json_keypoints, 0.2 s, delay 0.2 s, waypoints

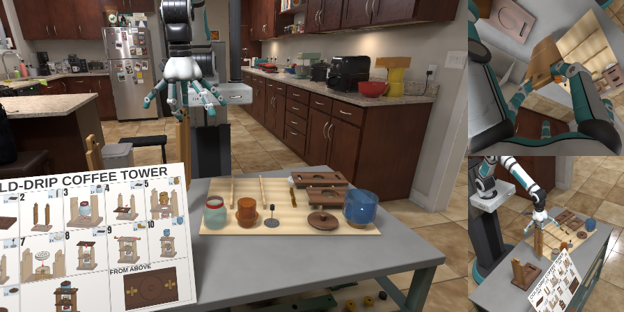R 611 -110 337, -1 0 -100, 37 93 0, 158, tips 0 -118 127, 25 -9 148, 69 95 129, -69 95 129, -25 -9 148. Base. Camera 1380 -133 502, -91 19 -37, 21 98 -2
{"arm": {"points": [611.6, -110.6, 456.8, 577.4, -193.0, 337.0, 644.1, -27.9, 336.7], "thumb": [0.0, -118.4, 126.6], "index": [25.4, -9.3, 148.1], "middle": [68.9, 94.8, 129.3], "ring": [-68.6, 95.0, 129.3], "little": [-25.4, -9.4, 148.1]}, "base": [0.0, 0.0, 0.000]}

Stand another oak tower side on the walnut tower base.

{"arm": {"points": [609.5, -166.3, 434.6, 602.3, -255.7, 315.1, 615.7, -78.1, 314.1], "index": [10.5, -8.6, 141.9], "middle": [68.4, 94.5, 129.7], "ring": [-68.8, 95.2, 129.0], "little": [-11.1, -8.0, 142.0]}, "base": [-0.1, -0.3, 0.000]}
